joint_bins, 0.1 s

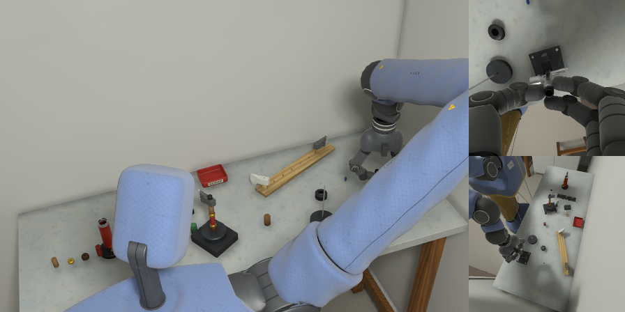R joints 9 137 -27 122 -51 32 -132, 441 -677 150, 1 0 -100, -36 -93 -1, 2, tips 0 -13 158, 15 16 160, -15 7 157. Torso joints 543. Base. Camera -548 7 1211, 74 -21 -64, -32 -95 -5

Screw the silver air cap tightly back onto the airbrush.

130 125 130 128 123 127 165 0 128 129 128 128 127 127 128 127 128 128 128 128 128
